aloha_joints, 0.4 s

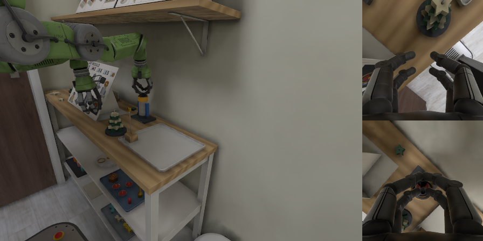R joints -19 12 64 22 34 -93 97, 639 25 158, 29 22 -93, 63 -77 1, 0, tips 18 -6 144, 18 6 144, -18 13 146, -18 -12 146. L joints -16 -49 79 73 44 -115 95, 391 84 100, 11 -13 -98, -77 -64 0, 27, tips 18 21 147, 18 -21 147, -18 -21 147, -18 22 147. Torso joints 772. Base. Camera 19 -691 403, 74 54 -40, 61 -79 7
[-0.279, -0.860, 1.371, 1.271, 0.761, -2.003, 1.651, 0.21, 0.018, 0.021, 0.147, 0.018, -0.021, 0.147, -0.018, -0.021, 0.147, -0.018, 0.022, 0.147, -0.332, 0.202, 1.118, 0.391, 0.602, -1.623, 1.693, 0.00, 0.018, -0.006, 0.144, 0.018, 0.006, 0.144, -0.018, 0.013, 0.146, -0.018, -0.012, 0.146, 0.772, 0.000, 0.000, 0.000]

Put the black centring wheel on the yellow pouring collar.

[-0.279, -0.859, 1.371, 1.270, 0.762, -2.003, 1.651, 0.21, 0.018, 0.021, 0.147, 0.018, -0.022, 0.147, -0.018, -0.022, 0.147, -0.018, 0.022, 0.146, -0.332, 0.208, 1.091, 0.390, 0.593, -1.596, 1.672, 0.00, 0.018, -0.002, 0.142, 0.018, 0.001, 0.141, -0.018, 0.001, 0.142, -0.018, -0.001, 0.141, 0.772, 0.000, 0.000, 0.000]
